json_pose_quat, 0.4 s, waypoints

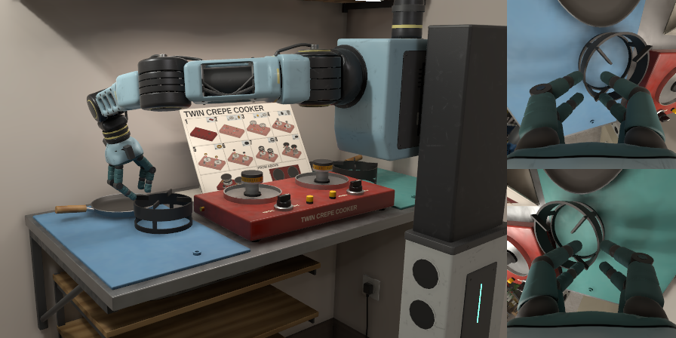R 504 -440 111, 0 30 -96, -2 -95 -30, 24, tips 18 -20 131, 19 20 131, -19 20 131, -19 -19 131. L 513 398 111, 0 -29 -96, -1 -96 29, 23, tips 18 20 131, 19 -19 131, -19 -20 131, -19 20 131. Base. Camera -664 938 464, 77 -59 -23, -60 -80 1
{"right": {"position": [0.504, -0.440, 0.111], "rotation": [0.150, -0.989, 0.011, 0.000], "gripper": 0.024, "thumb": [0.018, -0.020, 0.131], "index": [0.019, 0.020, 0.131], "middle": [-0.019, 0.020, 0.131], "ring": [-0.019, -0.019, 0.131]}, "left": {"position": [0.513, 0.398, 0.111], "rotation": [0.147, 0.989, -0.003, 0.000], "gripper": 0.023, "thumb": [0.018, 0.020, 0.131], "index": [0.019, -0.019, 0.131], "middle": [-0.019, -0.020, 0.131], "ring": [-0.019, 0.020, 0.131]}, "base": [0.000, 0.000, 0.000]}

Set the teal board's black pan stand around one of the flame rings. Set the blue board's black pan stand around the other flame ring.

{"right": {"position": [0.504, -0.439, 0.067], "rotation": [0.152, -0.988, 0.011, -0.003], "middle": [-0.019, 0.021, 0.131], "ring": [-0.019, -0.020, 0.131]}, "left": {"position": [0.513, 0.396, 0.067], "rotation": [0.148, 0.989, 0.001, -0.001], "index": [0.019, -0.020, 0.131]}, "base": [0.000, 0.000, -0.001]}
